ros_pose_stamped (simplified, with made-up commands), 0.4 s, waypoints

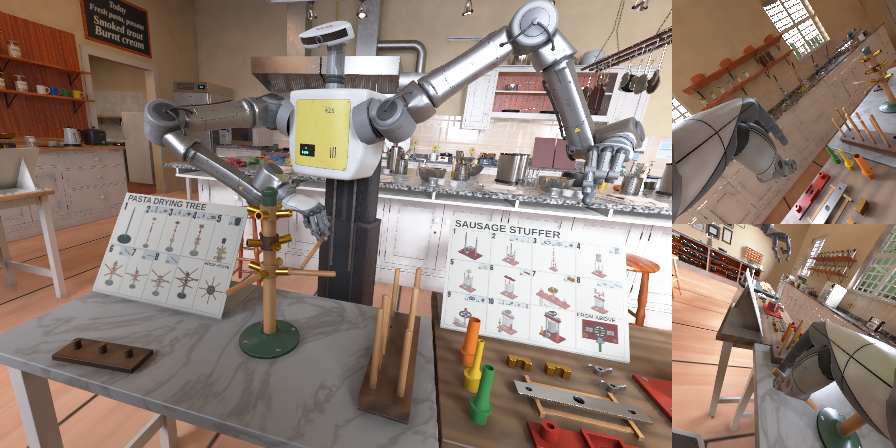R 276 132 184, -20 31 -93, 14 95 29, 0, tips 17 39 134, 18 62 135, 7 48 67, -11 47 60. L 156 720 382, 49 -9 -87, -85 16 -50, 13, tips 15 -30 134, 17 -72 135, 7 -47 80, -11 -44 71. Base. Camera 990 627 471, -82 -51 -27, -54 84 6
right_pose: {position: {x: 0.2757, y: 0.1320, z: 0.1837}, orientation: {x: -0.052, y: -0.981, z: -0.152, w: 0.109}}
right_gripper: {position: 0.0000}
right_thumb: {thumb_x: 0.0167, thumb_y: 0.0393, thumb_z: 0.1339}
right_index: {index_x: 0.0181, index_y: 0.0616, index_z: 0.1353}
right_middle: {middle_x: 0.0070, middle_y: 0.0484, middle_z: 0.0674}
right_ring: {ring_x: -0.0108, ring_y: 0.0468, ring_z: 0.0604}
left_pose: {position: {x: 0.1564, y: 0.7198, z: 0.3823}, orientation: {x: -0.615, y: 0.745, z: -0.199, w: 0.166}}
left_gripper: {position: 0.0132}
left_thumb: {thumb_x: 0.0152, thumb_y: -0.0299, thumb_z: 0.1339}
left_index: {index_x: 0.0168, index_y: -0.0718, index_z: 0.1348}
left_middle: {middle_x: 0.0072, middle_y: -0.0469, middle_z: 0.0799}
left_ring: {ring_x: -0.0108, ring_y: -0.0438, ring_z: 0.0712}
base: {forward: 0.0000, left: 0.0000, turn_left: 0.000}

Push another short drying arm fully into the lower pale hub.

right_pose: {position: {x: 0.3379, y: 0.1247, z: 0.2032}, orientation: {x: 0.094, y: -0.994, z: -0.047, w: -0.011}}
right_gripper: {position: 0.0003}
right_thumb: {thumb_x: 0.0185, thumb_y: 0.0549, thumb_z: 0.1281}
right_index: {index_x: 0.0203, index_y: 0.0463, index_z: 0.1292}
right_middle: {middle_x: 0.0070, middle_y: 0.0484, middle_z: 0.0678}
right_ring: {ring_x: -0.0108, ring_y: 0.0461, ring_z: 0.0607}
left_pose: {position: {x: 0.1561, y: 0.7201, z: 0.3821}, orientation: {x: -0.614, y: 0.745, z: -0.200, w: 0.167}}
left_gripper: {position: 0.0131}
left_thumb: {thumb_x: 0.0154, thumb_y: -0.0306, thumb_z: 0.1339}
left_index: {index_x: 0.0168, index_y: -0.0721, index_z: 0.1349}
left_middle: {middle_x: 0.0071, middle_y: -0.0472, middle_z: 0.0792}
left_ring: {ring_x: -0.0108, ring_y: -0.0431, ring_z: 0.0704}
